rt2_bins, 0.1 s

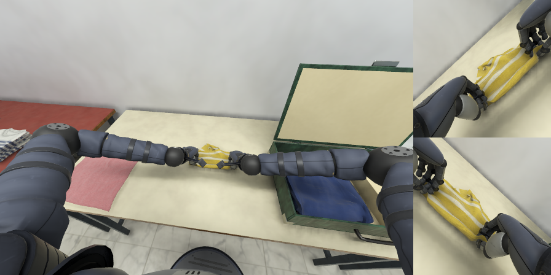R 529 -44 25, 5 5 -100, 97 23 6, 0, tips 17 43 122, 22 57 126, 4 55 124, -12 51 122, -27 53 109. L 519 147 25, 5 -4 -100, -99 14 -6, 0, tips 16 -45 122, 20 -58 126, 4 -56 124, -12 -52 122, -28 -54 109. Base. Head 10 45. Camera 130 14 615, 70 12 -71, 17 -99 0

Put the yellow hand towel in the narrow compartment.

0 128 128 128 128 128 128 255 127 121 131 128 132 129 128 130 129 128 130 128 128 130 128 127 128 129 128 128 128 255 127 134 131 128 125 130 128 127 130 128 126 128 128 126 128 128 128 128 128 128
